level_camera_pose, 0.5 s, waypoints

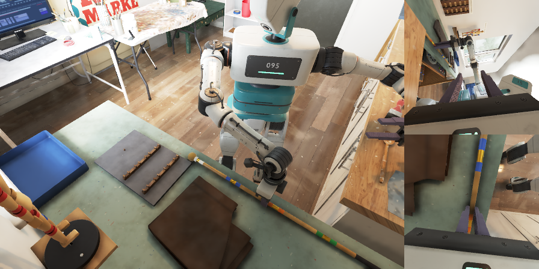R 228 773 387, 6 100 1, 59 -5 80, 14. L 605 556 547, -99 -10 -4, 10 -99 2, 56. Base. Camera 1612, -1 73 69, 100 1 0
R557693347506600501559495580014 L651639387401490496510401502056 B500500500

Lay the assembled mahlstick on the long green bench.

R557691347506600501559495580024 L651639387401490496510401501056
